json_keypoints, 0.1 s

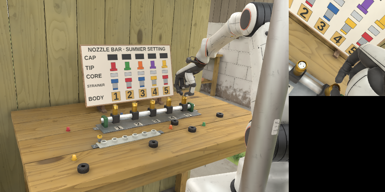R 714 -50 98, -6 -2 -100, 96 27 -7, 7, tips 25 46 155, 25 84 157, 9 64 90, -14 60 80, -31 60 72. Base. Camera -432 534 467, 91 -29 -29, -29 -96 5
{"arm": {"points": [721.5, -47.9, 218.2, 700.9, -54.2, 99.4, 727.2, -46.7, 97.6], "thumb": [24.6, 45.5, 154.8], "index": [25.2, 84.4, 157.4], "middle": [9.4, 64.0, 90.0], "ring": [-14.0, 60.2, 79.8], "little": [-31.0, 59.7, 72.1]}, "base": [0.0, 0.0, 0.000]}

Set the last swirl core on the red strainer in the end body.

{"arm": {"points": [721.6, -48.0, 217.8, 700.7, -54.3, 99.0, 727.3, -46.7, 97.1], "thumb": [24.6, 46.3, 154.8], "index": [25.2, 87.8, 157.5], "middle": [9.4, 63.0, 93.0], "ring": [-14.0, 59.2, 81.8], "little": [-31.0, 58.7, 74.1]}, "base": [0.0, -0.1, 0.000]}
